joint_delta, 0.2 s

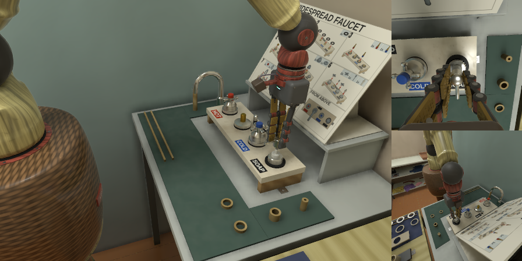R joints -4 29 31 75 0 45 -10, 680 48 132, 0 0 -100, 24 -97 0, 21. Torso joints 253. Camera 398 -597 599, 8 83 -55, 100 -10 -1

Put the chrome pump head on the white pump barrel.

R501506503498500494499492
